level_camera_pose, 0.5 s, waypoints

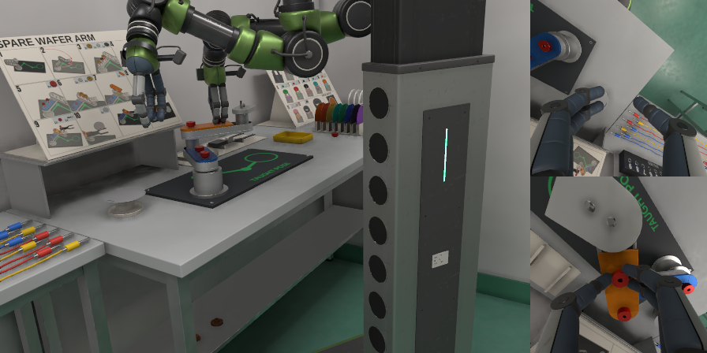R -143 241 1328, 0 100 -2, 33 -2 -94, 15, tips 0 -17 145, 12 13 146, -12 18 146. L -243 172 995, 0 100 0, -11 0 -99, 40, tips 0 29 146, 12 -28 146, -12 -28 146. Base. Camera 403, -2 30 95, 100 6 0
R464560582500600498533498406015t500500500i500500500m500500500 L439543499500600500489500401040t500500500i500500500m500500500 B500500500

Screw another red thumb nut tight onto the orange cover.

R465560582500600500434500425001t500508497i500494498m500493498 Lt500499500
